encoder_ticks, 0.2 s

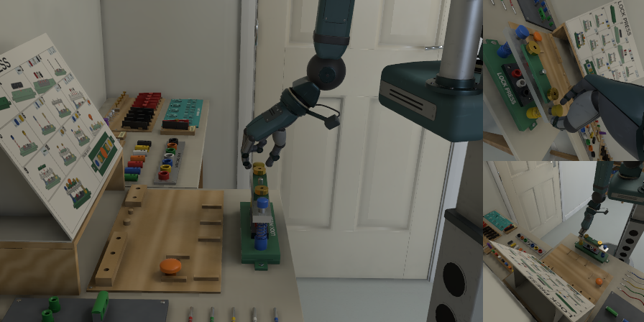R joints -69 42 135 -37 -28, 218 407 122, 31 1 -95, -2 100 0, 18, tips 15 24 124, 15 70 125, 7 43 71. Torso joints 770. Base. Camera -808 759 558, 89 -27 -37, -28 -96 3
1261,2524,3581,1626,1726,18,15,24,124,15,70,125,7,43,71,770,0,0,2048

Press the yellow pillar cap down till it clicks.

1262,2481,3593,1658,1734,18,15,24,124,15,69,125,7,43,73,771,0,0,2048
